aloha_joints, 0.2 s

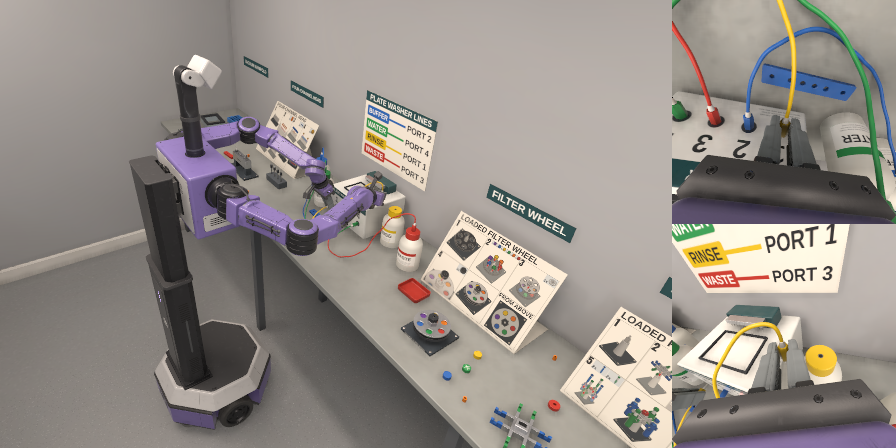R joints 84 77 92 102 77 22 0, 656 -329 228, 85 37 -38, 40 -92 0, 14. L joints 99 -4 69 69 62 78 -126, 577 -96 86, 38 -1 -93, 1 100 0, 14. Torso joints 781. Base. Camera -419 -1431 1108, 51 65 -56, 81 -59 5
[1.721, -0.077, 1.199, 1.196, 1.083, 1.360, -2.199, 0.15, 1.463, 1.340, 1.612, 1.781, 1.350, 0.382, -0.003, 0.15, 0.781, 0.000, 0.000, 0.000]

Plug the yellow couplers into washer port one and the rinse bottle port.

[1.693, -0.085, 1.187, 1.174, 1.074, 1.337, -2.193, 0.00, 1.463, 1.341, 1.612, 1.781, 1.351, 0.382, -0.003, 0.00, 0.781, 0.000, 0.000, 0.000]
